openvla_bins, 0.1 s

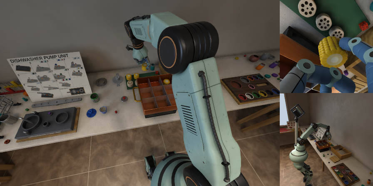R 21 -184 715, 19 49 85, 88 -47 8, 44, tips 0 28 102, 27 15 151, -28 15 151. Base. Head -10 55. Camera 674, 0 -57 -82

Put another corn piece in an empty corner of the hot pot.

128 133 120 127 143 149 52 128 128 128 128 128 128 128 128 128 128 128 128 128 128
